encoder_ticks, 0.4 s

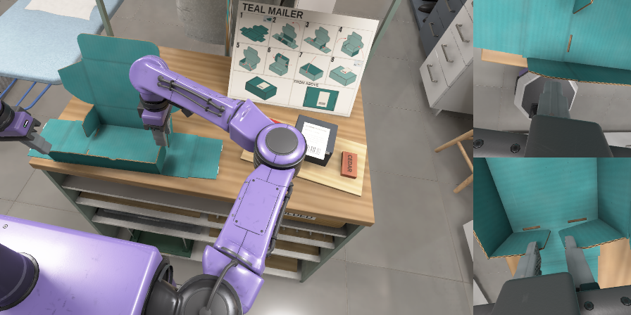R joints 97 19 87 88 -46 -110 10, 490 -13 84, -3 0 -100, 100 7 -3, 33. L joints 127 89 62 138 -53 -96 83, 372 257 103, 16 -22 -96, 7 -97 24, 0. Torso joints 665. Camera 13 -270 749, 56 6 -83, 18 -98 6
3148,2268,3036,3054,1520,801,2165,33,3488,3065,2757,3622,1448,961,2992,0,665

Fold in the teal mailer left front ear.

3138,2265,3034,3045,1512,805,2157,36,3440,3006,2692,3540,1389,1058,2904,0,664
